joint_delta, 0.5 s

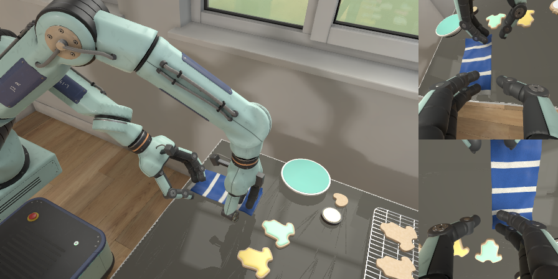R joints 60 27 -9 83 -20 60 -78, 296 -794 796, 1 0 -100, 100 -6 1, 32, tips 0 -28 176, 15 26 178, -15 26 178. L joints -66 88 22 50 -68 33 104, 300 -648 798, 23 -64 -74, -97 -12 -20, 33, tips 0 28 176, 15 -27 178, -15 -27 178. Torso joints 401. Camera -182 -967 1475, 66 36 -66, 49 -87 0

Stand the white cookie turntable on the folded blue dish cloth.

R467504503419458565472540t500479500i500521500m500521500 L531372469675493419594507t500503500i500497500m500497500
